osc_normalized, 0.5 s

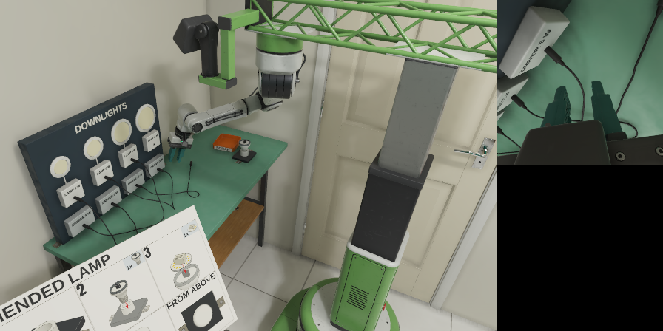R 806 9 115, 27 20 -94, -50 -81 -31, 28. Base. Camera -165 960 961, 44 -71 -55, -84 -54 2

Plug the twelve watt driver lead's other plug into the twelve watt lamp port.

[0.055, -0.547, -0.138, -0.469, 0.052, -0.489, 0.41, 0.000, 0.000, 0.000]
